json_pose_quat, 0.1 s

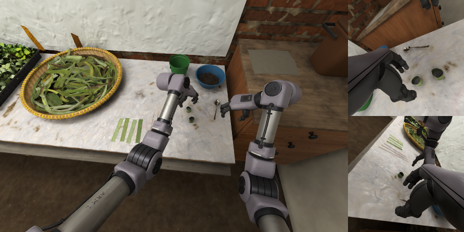R 592 -182 145, 0 0 -100, 17 99 0, 58, tips 15 10 125, 24 83 126, 5 83 125, -11 40 66, -27 38 60. L 673 29 76, 0 0 -100, -57 82 0, 57, tips 15 -11 124, 24 -83 125, 5 -83 125, -11 -40 66, -27 -38 59. Base. Head 11 60. Camera 225 13 711, 49 10 -87, 20 -98 0
{"right": {"position": [0.592, -0.182, 0.145], "rotation": [0.001, -0.086, -0.996, 0.001], "gripper": 0.058, "thumb": [0.015, 0.010, 0.125], "index": [0.024, 0.083, 0.126], "middle": [0.005, 0.083, 0.125], "ring": [-0.011, 0.040, 0.066], "little": [-0.027, 0.038, 0.060]}, "left": {"position": [0.673, 0.029, 0.076], "rotation": [0.002, -0.300, 0.954, 0.001], "gripper": 0.057, "thumb": [0.015, -0.011, 0.124], "index": [0.024, -0.083, 0.125], "middle": [0.005, -0.083, 0.125], "ring": [-0.011, -0.040, 0.066], "little": [-0.027, -0.038, 0.059]}, "base": [0.000, 0.000, 0.000], "head": [0.200, 1.051]}

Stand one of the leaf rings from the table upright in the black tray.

{"left": {"position": [0.674, 0.025, 0.068], "thumb": [0.015, -0.012, 0.124], "index": [0.024, -0.082, 0.125], "little": [-0.027, -0.038, 0.060]}}
